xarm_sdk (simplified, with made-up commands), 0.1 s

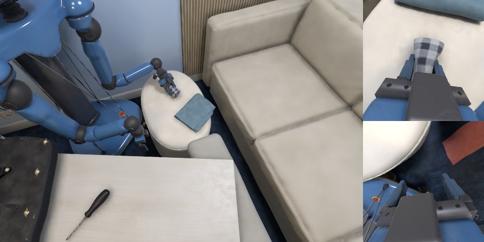R 429 -24 444, 6 3 -100, 63 -77 2, 94. L 390 399 418, 53 -12 -84, -22 -98 0, 45. Camera 873 -328 1497, -26 43 -86, 89 45 -4
right.set_servo_cartesian([429.3, -24.0, 444.3, 179.1, -4.0, 39.4])
right.set_gripper_position(850)
left.set_servo_cartesian([390.2, 399.4, 417.7, -180.0, -32.8, -12.8])
left.set_gripper_position(407)

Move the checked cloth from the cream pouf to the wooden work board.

right.set_servo_cartesian([429.6, -24.7, 443.8, 179.1, -3.9, 39.4])
left.set_servo_cartesian([390.3, 395.3, 409.5, -180.4, -32.3, -12.8])
left.set_gripper_position(348)
